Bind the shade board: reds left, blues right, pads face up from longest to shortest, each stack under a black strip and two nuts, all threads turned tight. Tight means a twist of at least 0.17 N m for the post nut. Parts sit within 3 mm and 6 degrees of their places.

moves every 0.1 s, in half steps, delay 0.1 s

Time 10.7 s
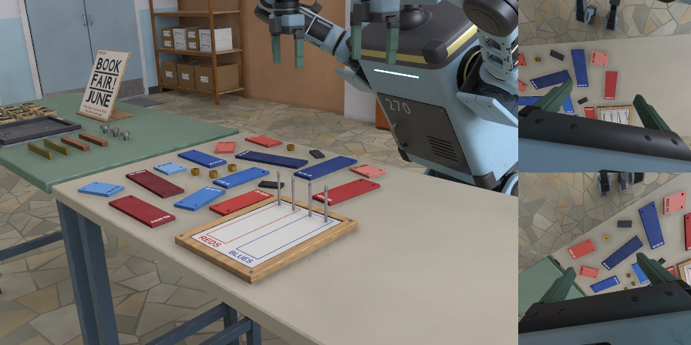C519 R518546603500600499545500411110e511511677 L561538539500600501544501410110e602506479

hold
R502494499e487516492 L500494500e492506498
R503478501e469536480 L501478502e477508498
R500462500e464538468 L501462502499500503500e471502500
R500452500498500501500e471526464 L500452500e475490502
R502448499e484502470 L503446501e480482506
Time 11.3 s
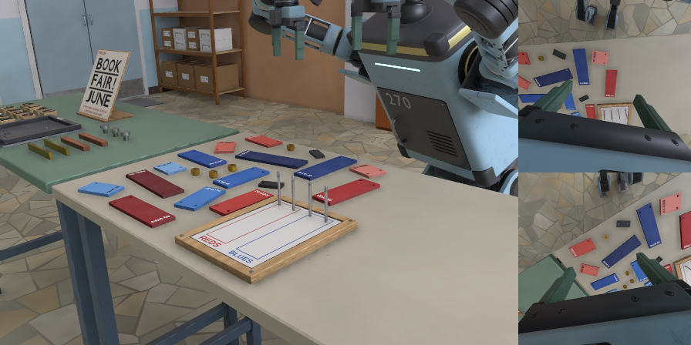C519 R518537603499600498545499411110e504518671 L561529539498600500545501410110e597506479

R502454499e497478485 L501452502e486478507
R500462500e505466497 L500462500e487480506
R498474501502500499500e507466503 L497474499e489486502
R497492499e503480505 L496492498501500497500e492500498
hold
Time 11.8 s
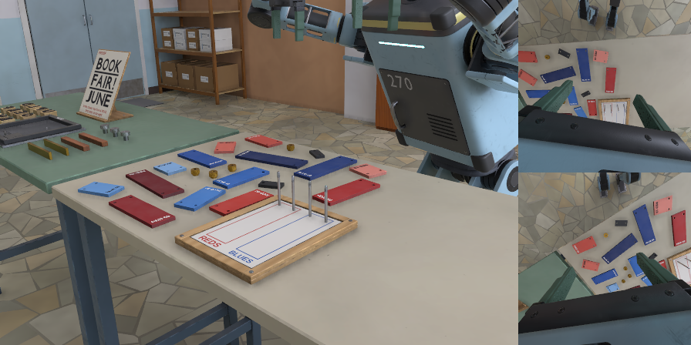C519 R518530603500600499545499411110e505511670 L561522539500600500545500410110e593502480

hold
R500498500500500500500
hold
L498498501500502500460
R492500503500508500500e504490509 L488500508500508500460e497492507
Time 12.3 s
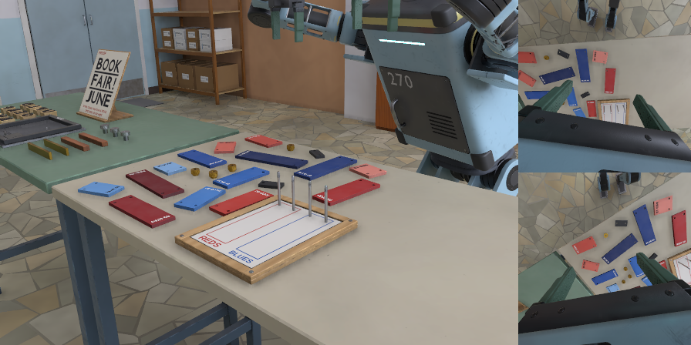C519 R518530603500600499544499410110e505511670 L560522539500600500543500410096e593503480

R482500505500520500500e511478519 L475500517500516500465e493482514
R462498511500540500500e517464529 L453498534500532500500e483466533
R442498515501560502500e523456535 L431498551500548500500e473456549
R427500517501576502500e527454533 L414504562500558500500e465452567
R421502519500584500500e518470524 L405510566501564502500e456462578
